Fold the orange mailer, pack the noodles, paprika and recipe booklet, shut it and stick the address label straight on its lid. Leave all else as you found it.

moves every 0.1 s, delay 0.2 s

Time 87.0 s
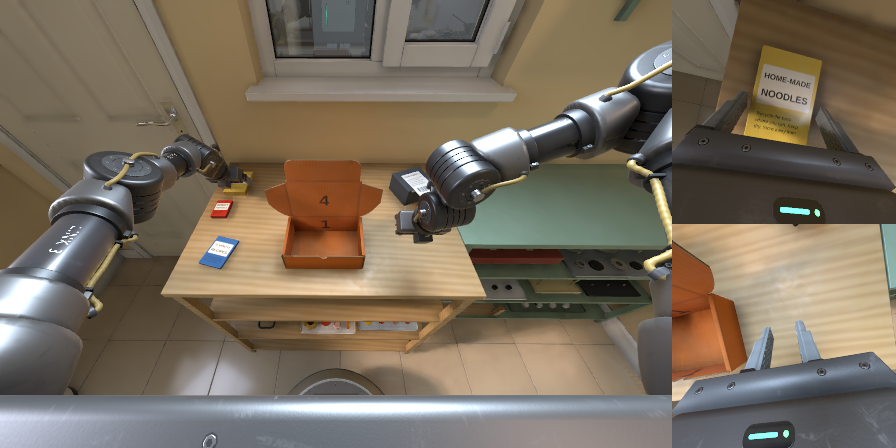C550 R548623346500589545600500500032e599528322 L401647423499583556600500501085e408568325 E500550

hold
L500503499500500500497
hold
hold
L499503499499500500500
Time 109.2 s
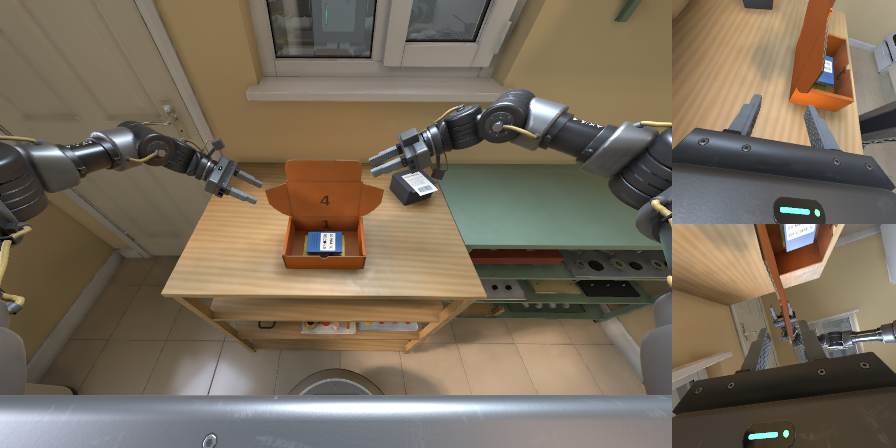C550 R521587369412547497501494400040e620549315 L444615378581558500501499400060e381552313 E500550

hold
R499500500
hold
hold
R502500500 L501500500
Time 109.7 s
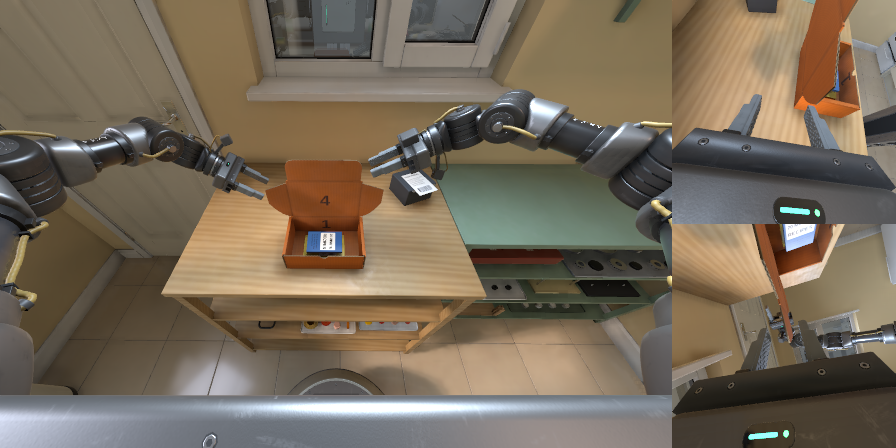C550 R521587369412547497501495400040e620549315 L446614379581559501501499400060e381552313 E500550

hold
R501500500
hold
hold
hold
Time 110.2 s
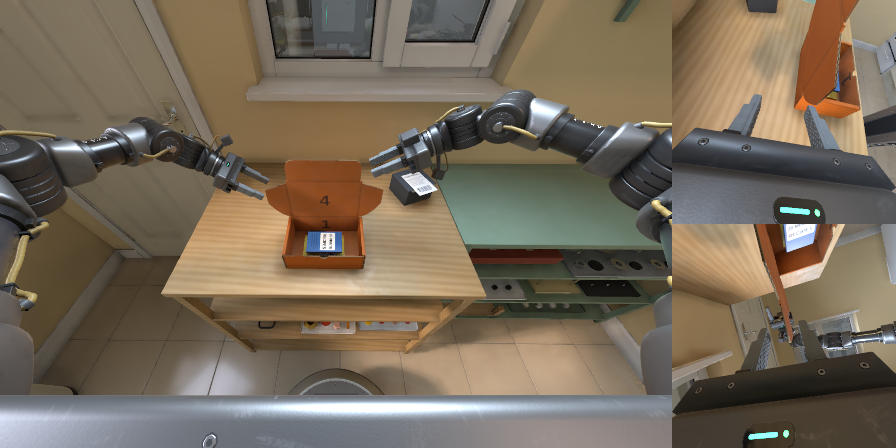C550 R522587369412547497501495400040e620549315 L446614379581559501501499400060e381552313 E500550

R487501499500500500494 L505500500
R474502499501500500488 L510500500
R465504499 L513500499
R469504501501500500484 L512500499
R480503500 L512499499
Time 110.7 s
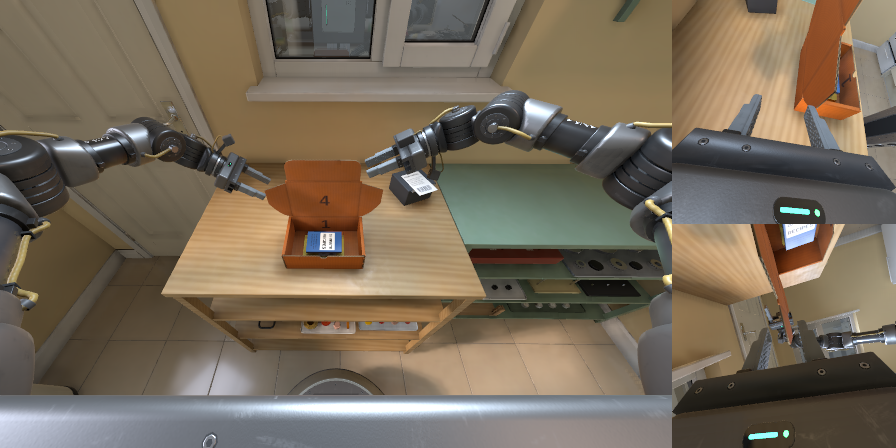C550 R515588369412547497501495400028e615550318 L448614380581559501501500400060e382552314 E500550

R492500500501500500486 L512499497
L510499485
L509499472e480498485
R500499499 L513499467e479499485
R499499499500500500500 L520499470500500499500e486500490
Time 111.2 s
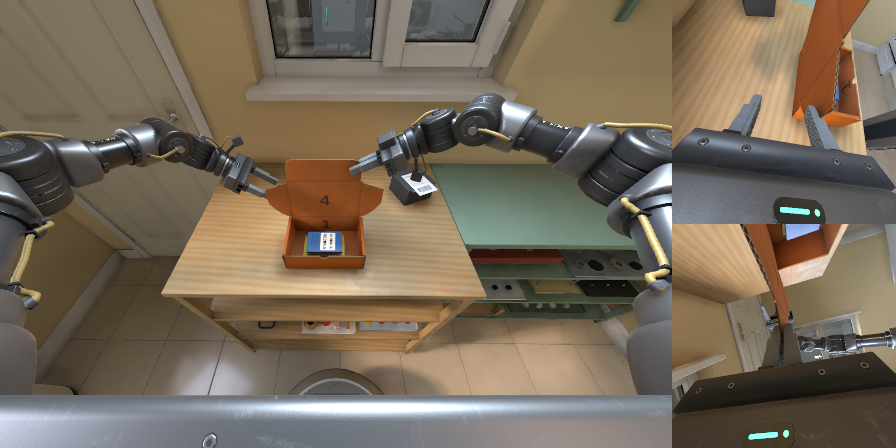C550 R508589369412547497501496400002e612551320 L454614376581559501501499400060e379552311 E500550

L529500478e497505497
R500500501 L534500488500500500496e506504505
L535500496
L530500500500500500477
L520500497
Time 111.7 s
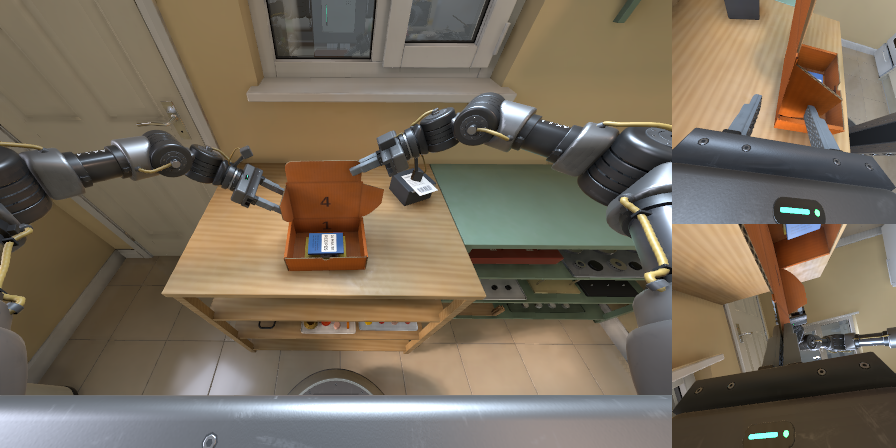C550 R509589369412547496502496400002e612551320 L466614365581559501501500400060e378553311 E500550

L511499493500500499476
L505499496
L503500503500500500490
L503500508500500500490
R500500500504502501500 L503500509500500500492
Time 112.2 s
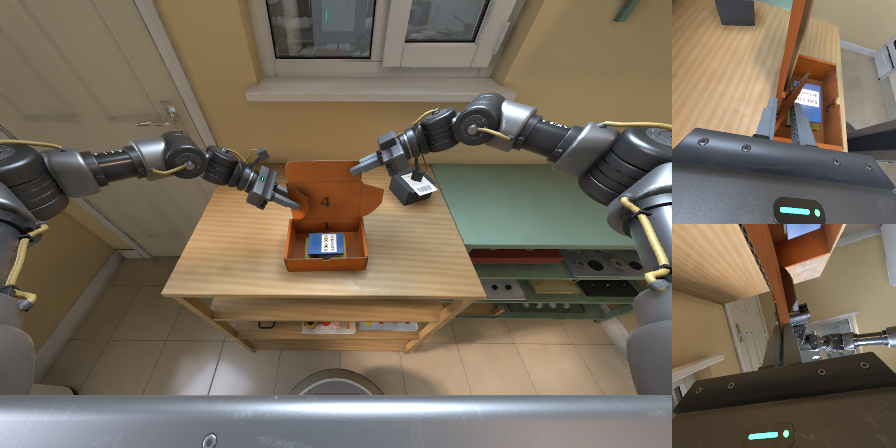C550 R509589368412547495503496400002e612551320 L473614364581559501501500400016e381554313 E500550

R500501495521501501500
R499502488541501501500
R499505485551500500500e531512478
R499507486552500500500e526519480
R499510489551500500500e521527482
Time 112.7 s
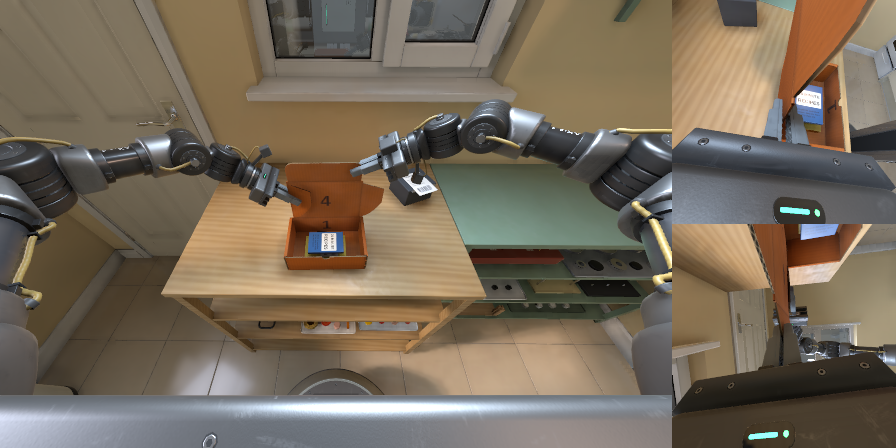C550 R509589366411545513501531405002e621554314 L473614367581559500501499400007e382554314 E500550

R498512491552501500500e514539484
R499514492552501501500e508548485
R498514495551501500500
R498515498552501500500
R498515500552501500500
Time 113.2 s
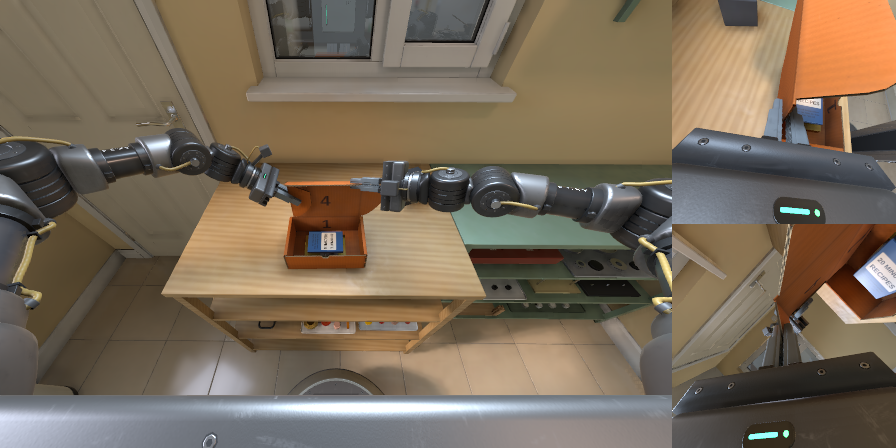C550 R509594361411517542500593463002e628572306 L473614367580559501501500400007e382554314 E500550

R498515503552501500500e482545496
R498514504549501500500
R498509503533501500500
R498503501511501500510
R497494499481501499500
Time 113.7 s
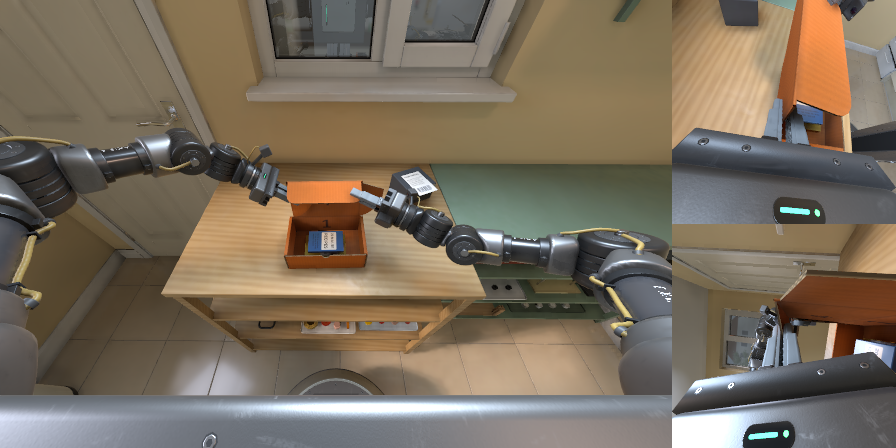C550 R509601361411479540499590545002e621592303 L473614367580559501502500400007e382554314 E500550

R498488497459501499528
R498484497447501500500e518456505
R502485499445500500523e514447509
R513485503446500499500 L500499501
R525486506446500499509
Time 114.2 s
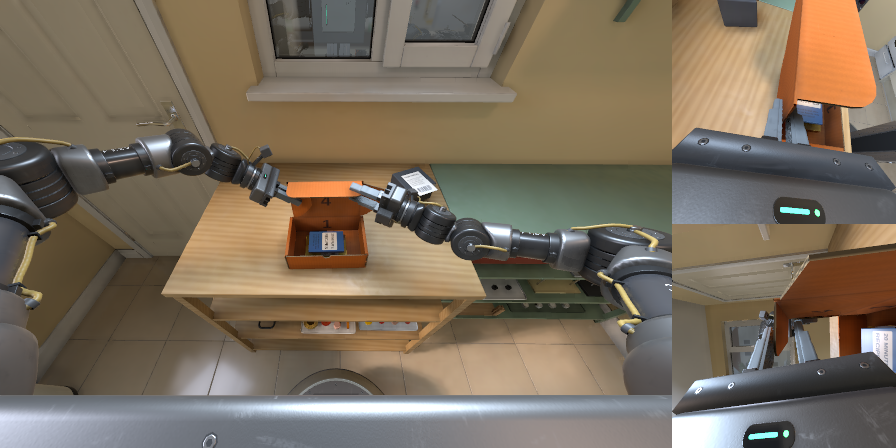C550 R508597360411501546499600496037e627577305 L474615367581559501501500400007e382554314 E500550

R537490509451500499500
R542494511454499498504
R539498515453499496500e498464504
R530499518451500494503e483466517 L500500500
R521503522453503491500e470469527
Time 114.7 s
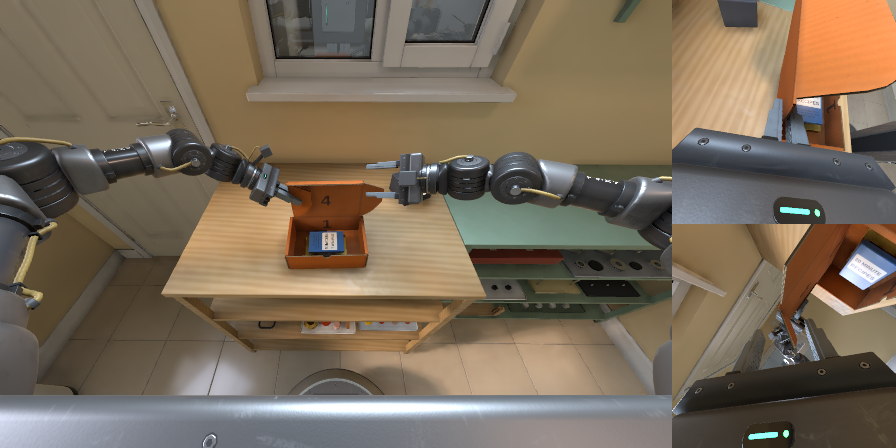C550 R523592365411537528502563422057e632555305 L474614367581559501501500400007e382554314 E500550

R515507525458504490500e461474532
R506515531471504492500
R498522534486502495500
R495519524
hold
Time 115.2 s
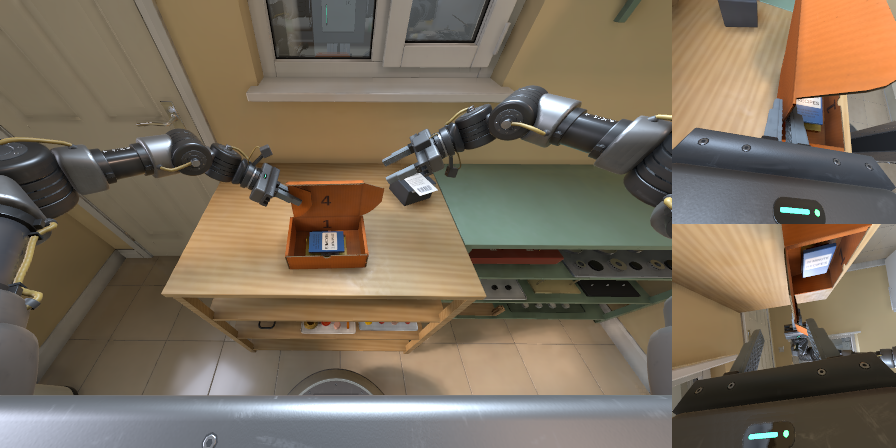C550 R532595377419558500501501400060e615546318 L474615367581559501501500400007e382554314 E500550

hold
R500500499
hold
hold
hold
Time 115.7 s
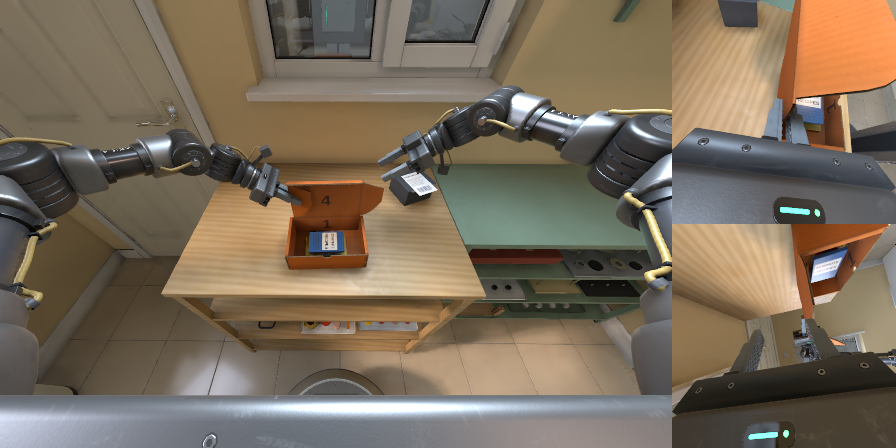C550 R531599382419559499501500400060e611547320 L474614367581559501501500400007e382554314 E500550

R498500500 L499499500
hold
R498500500
hold
hold
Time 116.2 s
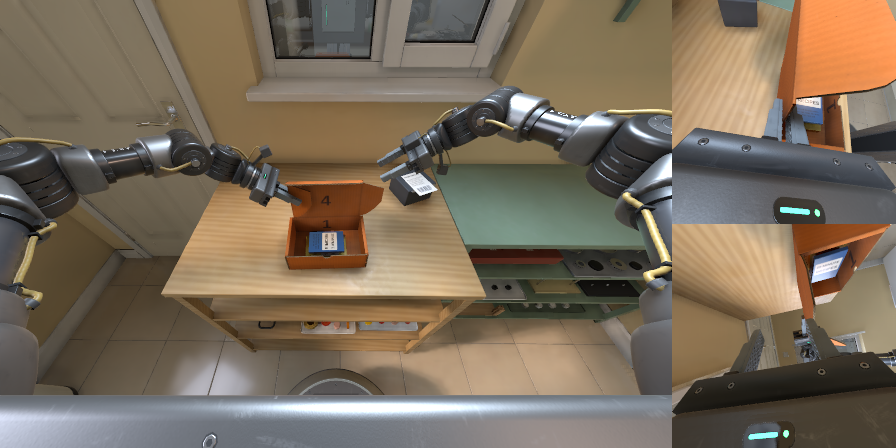C550 R530599382419559499501500400060e611547320 L474614367581559501501499400007e382554314 E500550

hold
R498513502502499500500
R495527504504498501500
R493537505505497501500 L500500500
R494534503506497501500
R497523488504498500500
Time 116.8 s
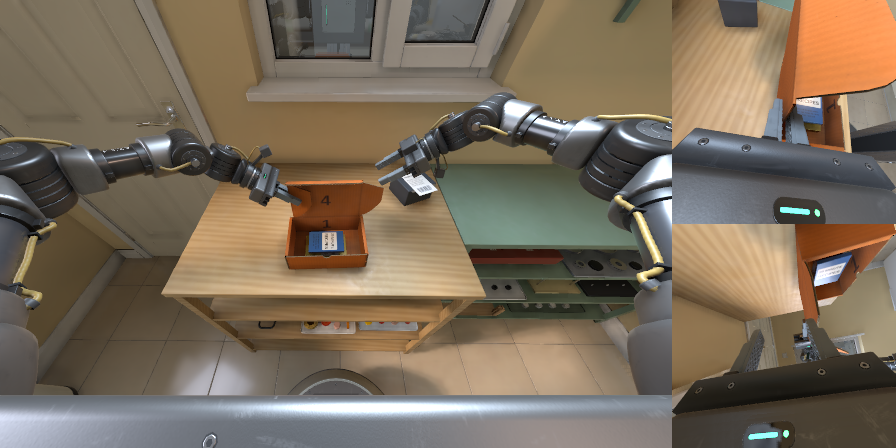C550 R529606383419558499503503400060e609552322 L474614367581559501501500400007e382554314 E500550

R500511472
R496502463
R489502463
R476502470e507502496
R467502479e495501504
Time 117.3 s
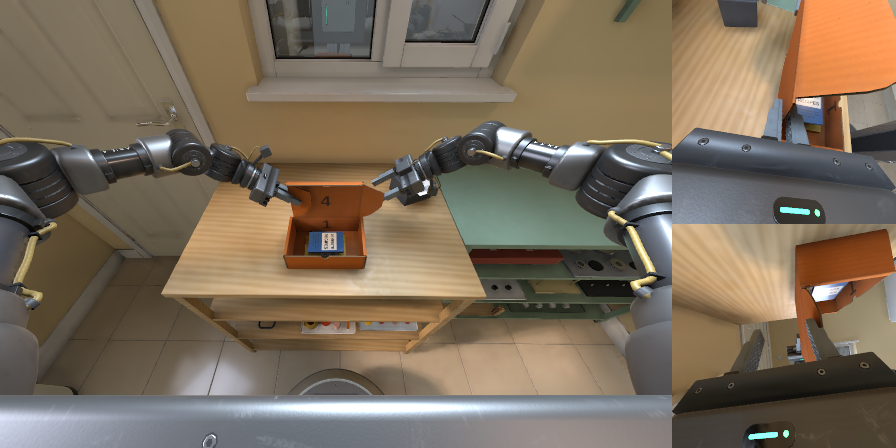C550 R527614373419558500505508400059e616557317 L473615367581559500501499400008e382554314 E500550

R463501491e484503511
R465501498500500500481
R474499498
R485500493500500500466
R493500496
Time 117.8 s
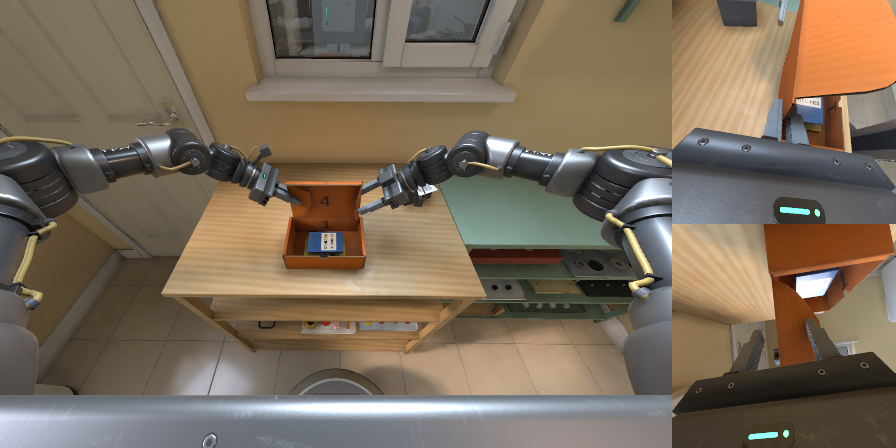C550 R512614366419558500506507400047e611558320 L473614367581559500501499400007e382554314 E500550

R496500502500500500473
R496499507
R497499508 L500499501500498500512
R497499506 L501499497
L503500492500499500530
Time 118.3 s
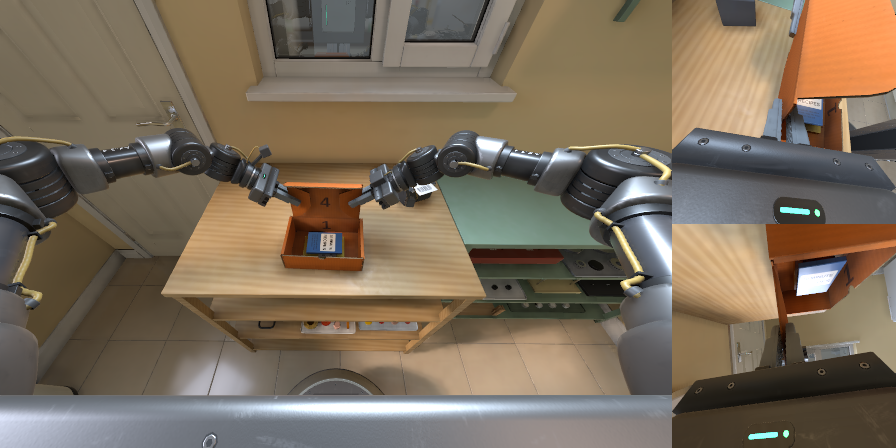C550 R509614366419559500505507400007e609559321 L473614367581559500500499400008e382554314 E500550

L502501490
L500501490501499500524
L492500495504497500500
L482500499508496500506
L467501501507497500500
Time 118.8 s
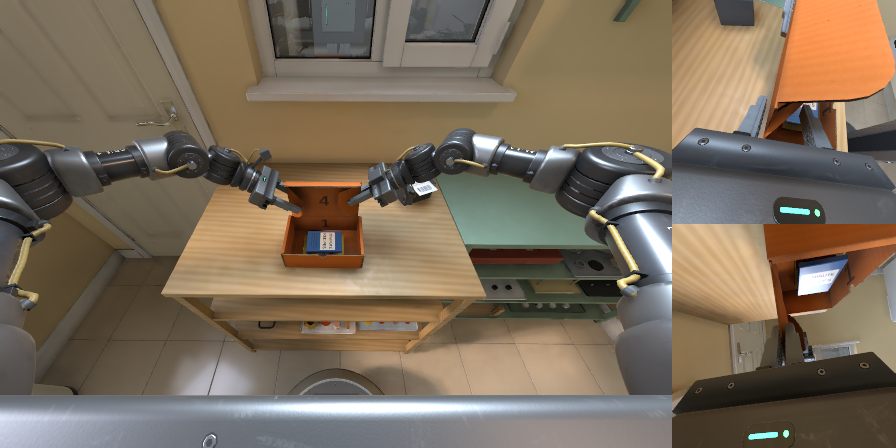C550 R508614367419559500505507400006e608558322 L474614363581559502502500400058e379554311 E500550

L456503501503499500504
L451508508
L454514517499502500521
L472517528497505500500
L489517536495507500527
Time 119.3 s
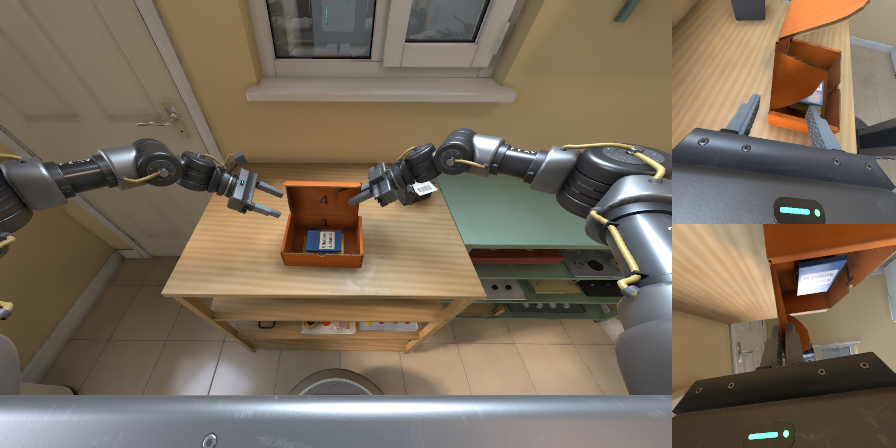C550 R508614368419559500505508400006e609559322 L455616365581559509505508400071e370555304 E500550

L503517539493509500500
L508518537494508500511
L521522529496506500500
L533528519498503500500
L545532510
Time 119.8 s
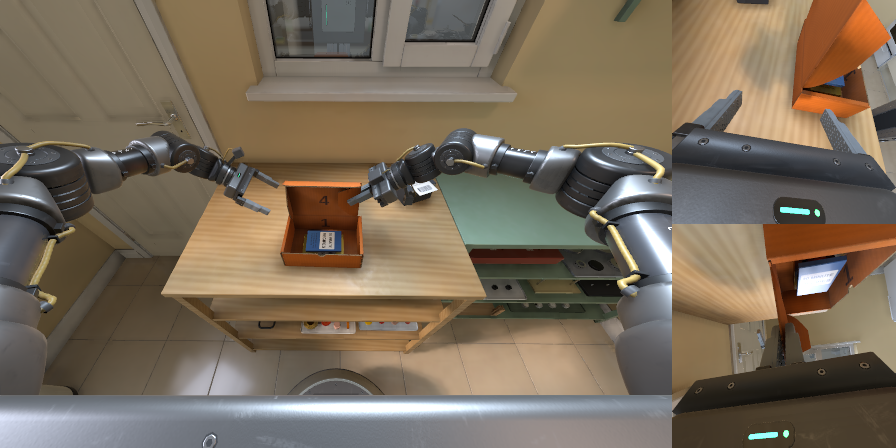C550 R508614367419559500505507400006e608558321 L451625382581558493493499400110e395560321 E500550

L549531505
L549524500500500500500
L551521497
L544512498
L540508496
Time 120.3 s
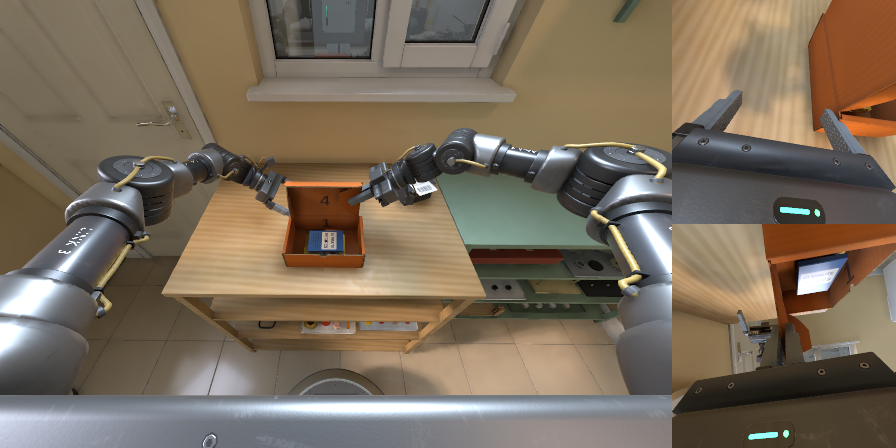C550 R508614367419559500506507400006e608559322 L473639386581558490490497401110e415571326 E500550

L526504496
L512502498
hold
hold
hold
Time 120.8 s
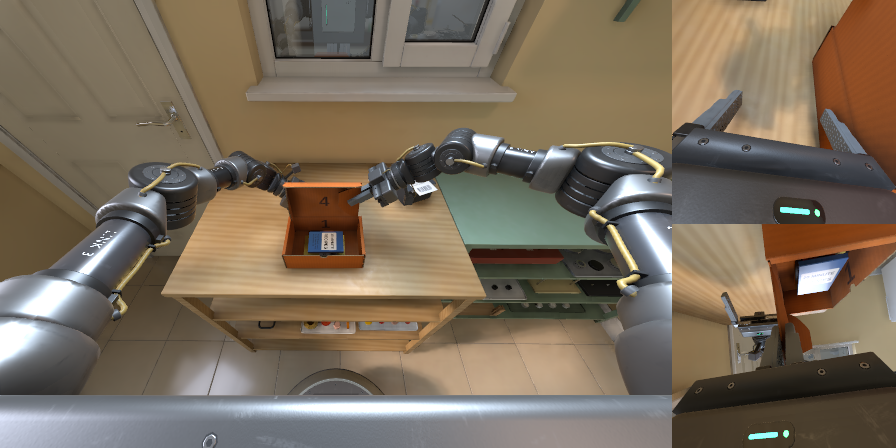C550 R508614367419559499506507400006e608558322 L486642385581558491491497400110e420573327 E500550

R500499498501501501514
R500500495501501501534
R499500493
R500501493500501500540
R508500496499502500534
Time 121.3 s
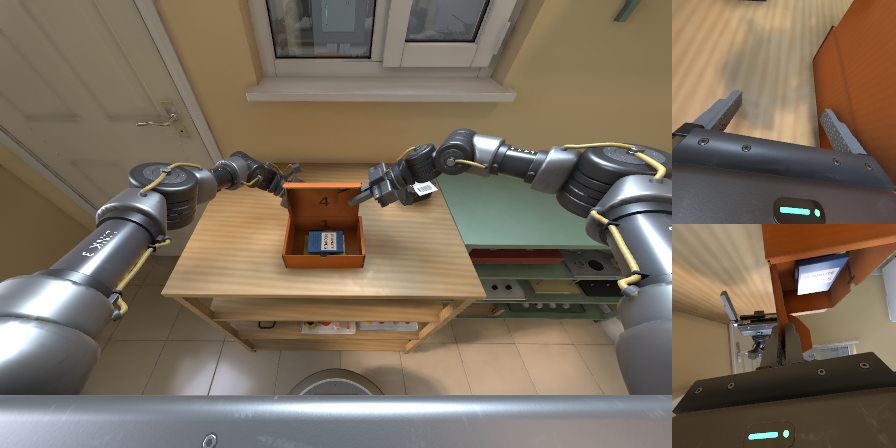C550 R508614366419558500506508400017e609559321 L486642385581558491491497400110e420573327 E500550

R519500501498503500521
R534495501498503498500
R544488500499501496500
R546470498500500490500e521462487
R537454498500500485494e508445492
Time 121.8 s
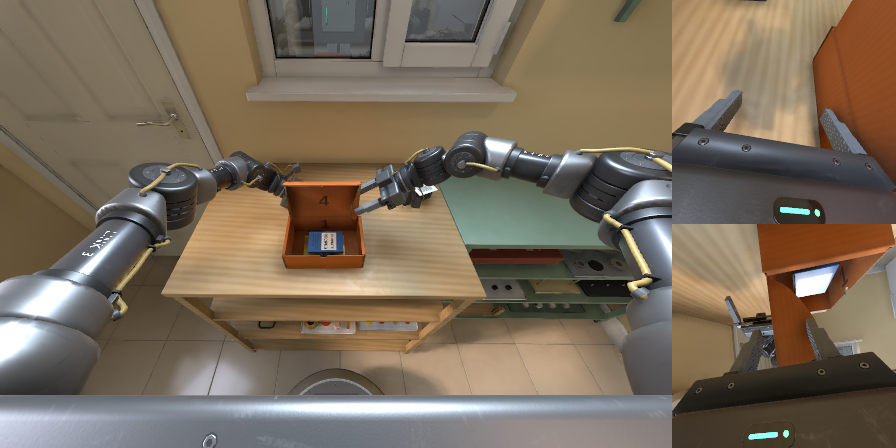C550 R517613365420560502502506400060e617557316 L486642385581558491491497400110e420573327 E500550

R512442498498500478500
R487443499496501474495
R466451500496501474500
R457466500497501477500
R451485499498500482500
